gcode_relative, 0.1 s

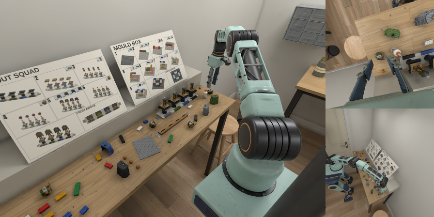R 516 -480 82, 1 1 -100, -9 100 1, 50. Base. Camera -35 394 635, 60 -51 -61, -64 -77 1

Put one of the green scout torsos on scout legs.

G91 G1 X0.0 Y-1.0 Z-7.9 A0.0 B0.0 C0.4 S50.1
